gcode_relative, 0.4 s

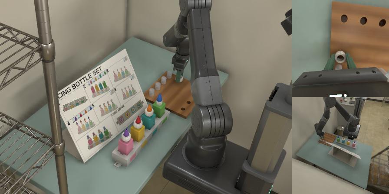R 378 -427 41, 0 0 -100, -17 99 0, 34. Base. Camera -210 1024 1242, 35 -67 -65, -86 -51 6

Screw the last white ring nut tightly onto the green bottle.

G91 G1 X-7.0 Y45.3 Z52.9 A0.0 B0.0 C24.6 S0.4
